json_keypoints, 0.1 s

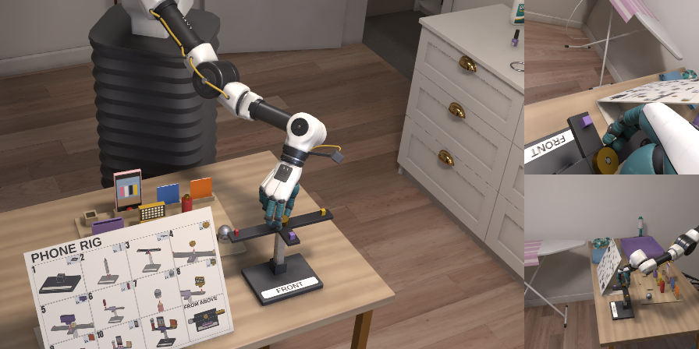R 476 -619 186, 0 0 -100, -35 -94 0, 37, tips 15 21 124, 24 72 126, 6 73 125, -10 40 66, -21 39 59. Base. Camera 660 -2099 1373, -13 80 -58, 98 20 5
{"arm": {"points": [476.0, -619.0, 306.4, 485.5, -592.4, 186.4, 465.6, -645.5, 186.5], "thumb": [15.0, 20.7, 124.1], "index": [23.9, 72.1, 125.5], "middle": [6.1, 72.7, 125.3], "ring": [-10.0, 40.4, 65.9], "little": [-21.2, 39.4, 59.1]}, "base": [0.0, 0.0, 0.000]}

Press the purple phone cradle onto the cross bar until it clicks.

{"arm": {"points": [475.9, -619.1, 311.1, 482.0, -591.9, 191.2, 468.5, -645.9, 191.1], "thumb": [15.0, 21.7, 124.1], "index": [23.9, 72.6, 125.8], "middle": [6.1, 71.9, 125.6], "ring": [-10.1, 40.2, 66.5], "little": [-21.5, 39.5, 58.9]}, "base": [0.1, -0.1, 0.000]}
